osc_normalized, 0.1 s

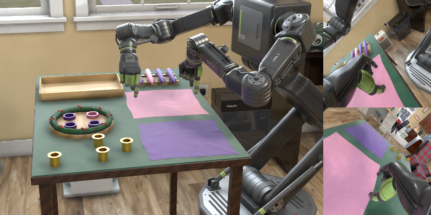R 549 -50 58, 1 0 -100, 21 98 0, 39, tips 15 10 125, 15 84 125, 6 44 75, -10 40 67, -21 39 60. L 325 -9 57, 0 0 -100, 22 98 0, 40, tips 15 -9 124, 15 -84 125, 6 -44 74, -10 -40 66, -22 -39 60. Base. Camera 1150 1652 720, -36 -86 -38, -92 38 1

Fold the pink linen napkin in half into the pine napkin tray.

[-0.001, 0.001, -0.007, 0.000, 0.000, 0.000, 0.18, 0.000, 0.000, 0.000, 0.000, 0.000, 0.000, 0.000, 0.000, 0.000, 0.000, 0.000, 0.000, 0.000, 0.000, 0.000, -0.001, 0.001, -0.006, 0.000, 0.000, 0.000, 0.18, 0.000, 0.000, 0.000, 0.000, 0.000, 0.000, 0.000, 0.000, 0.000, 0.000, 0.000, 0.000, 0.000, 0.000, 0.000, 0.000, 0.000, 0.000]
